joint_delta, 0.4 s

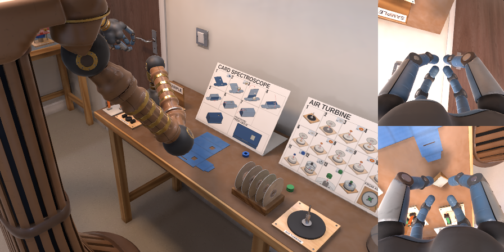R joints 26 34 -79 108 36 -111 -53, 519 37 78, 0 0 -100, -49 87 0, 54, tips 0 -37 179, 37 0 178, 0 37 178, -37 0 178. L joints 87 76 -97 137 36 -74 27, 636 409 319, 69 11 -72, -67 49 -56, 22, tips 0 21 179, 20 0 178, 0 -20 178, -21 0 178. Torso joints 454. Base. Camera -346 -1121 978, 57 62 -54, 74 -68 -1

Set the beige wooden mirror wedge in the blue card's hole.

R509545438472539562536501t500500500i500500500m500500500r500500500 L500500500500500500500501i500500500m500500500r500500500 B500500500
